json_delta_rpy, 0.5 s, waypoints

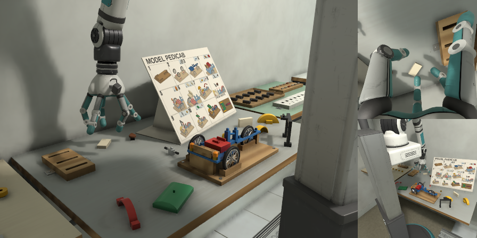R 458 358 87, -9 10 -99, 78 63 -1, 68, tips 0 -42 147, 107 -34 135, 25 34 146, -25 34 146, -108 -35 133. Base. Camera -407 510 388, 87 -38 -31, -41 -91 0

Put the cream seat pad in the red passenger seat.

{"arm": {"position": {"x": 33.6, "y": -4.5, "z": -7.1}, "rotation": {"roll": -5.4, "pitch": -1.4, "yaw": -40.1}, "grip": 0.45, "thumb": {"thumb_x": 0.0, "thumb_y": -1.5, "thumb_z": 0.0}, "index": {"index_x": 4.2, "index_y": -1.3, "index_z": -4.1}, "middle": {"middle_x": 1.3, "middle_y": 1.3, "middle_z": -0.1}, "ring": {"ring_x": -1.3, "ring_y": 1.3, "ring_z": 0.0}, "little": {"little_x": -4.0, "little_y": -1.2, "little_z": -4.5}}, "base": {"forward": 0.2, "left": -0.5, "turn_left": 0.0}}
